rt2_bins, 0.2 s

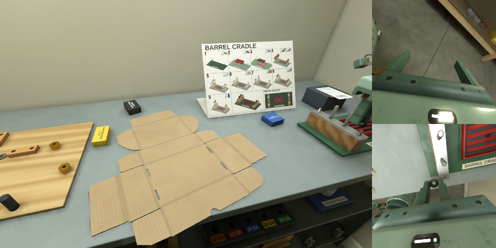R 494 -602 975, 0 0 -100, 1 -100 0, 21. L -113 356 384, -86 -8 -51, -27 91 31, 110. Base. Head -14 34. Camera 224 -24 1234, 80 -20 -56, -25 -97 0

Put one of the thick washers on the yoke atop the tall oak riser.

0 128 128 128 128 128 128 254 128 128 128 128 128 128 0 128 107 128 128 128
